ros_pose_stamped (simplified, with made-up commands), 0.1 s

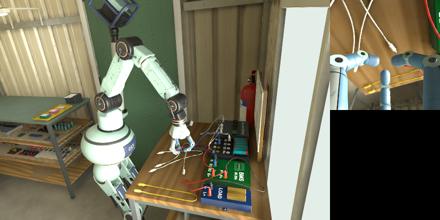R 445 -155 108, 0 1 -100, 59 -81 -1, 24, tips 0 -20 133, 17 10 133, -17 10 133. Base. Camera 714 -1020 711, -33 86 -39, 94 32 -9
pose: {position: {x: 0.4454, y: -0.1552, z: 0.1079}, orientation: {x: -0.951, y: -0.309, z: 0.001, w: 0.004}}
gripper: {position: 0.0241}
thumb: {thumb_x: 0.0000, thumb_y: -0.0195, thumb_z: 0.1328}
index: {index_x: 0.0175, index_y: 0.0104, index_z: 0.1327}
middle: {middle_x: -0.0175, middle_y: 0.0104, middle_z: 0.1329}
base: {forward: 0.0000, left: 0.0000, turn_left: 0.000}

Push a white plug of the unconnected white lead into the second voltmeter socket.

pose: {position: {x: 0.4464, y: -0.1552, z: 0.0889}, orientation: {x: -0.951, y: -0.310, z: 0.002, w: 0.003}}
gripper: {position: 0.0242}
index: {index_x: 0.0180, index_y: 0.0108, index_z: 0.1330}
middle: {middle_x: -0.0174, middle_y: 0.0102, middle_z: 0.1329}
base: {forward: -0.0002, left: -0.0002, turn_left: 0.000}
